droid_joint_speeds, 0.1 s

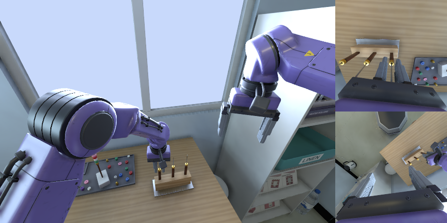R joints 140 24 69 80 90 125 -173, 478 -100 449, 0 0 -100, 0 100 0, 94. L joints 140 -8 7 94 17 -52 39, 531 158 149, 0 -1 -100, -30 96 -1, 23. Torso joints 718. Base. Camera 138 22 698, 83 21 -51, 24 -97 0

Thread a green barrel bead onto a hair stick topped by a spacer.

[0.00, 0.00, 0.00, 0.00, 0.00, 0.00, 0.00, 0.00, 0.01, 0.05, -0.03, -0.16, 0.03, -0.21, 0.03, 0.75, 0.000, 0.000, 0.000, 0.00]
